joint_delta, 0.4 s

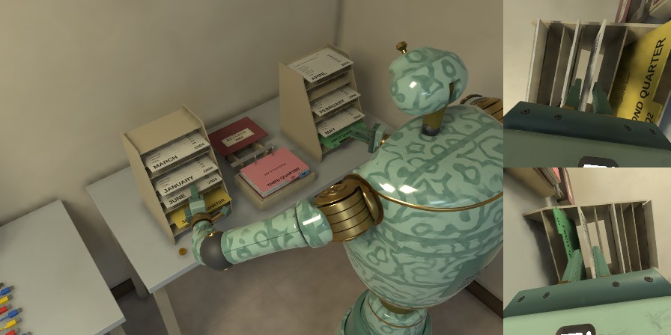R joints 49 52 -102 73 -77 -61 -83, 544 -327 915, 93 36 -2, 2 0 100, 22. L joints 55 48 -98 65 70 52 74, 613 332 954, 94 -34 1, 1 -1 -100, 22. Torso joints 424. Base. Camera -390 722 2041, 62 -38 -69, -57 -82 -6

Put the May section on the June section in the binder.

L500500500498500499502478 B500500500
